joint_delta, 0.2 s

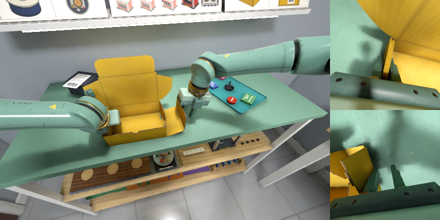R joints 117 39 -119 100 -94 73 -147, 521 -176 33, 0 18 -98, -1 -98 -18, 30. L joints 108 34 -113 116 73 -84 120, 551 134 24, 57 3 -82, 2 -100 -2, 14. Torso joints 251. Base. Head -11 46. Camera 183 -16 436, 68 -14 -72, -20 -98 0

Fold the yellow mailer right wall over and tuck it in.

R507537512507522502465501 L498497498499497497505499 B500500500
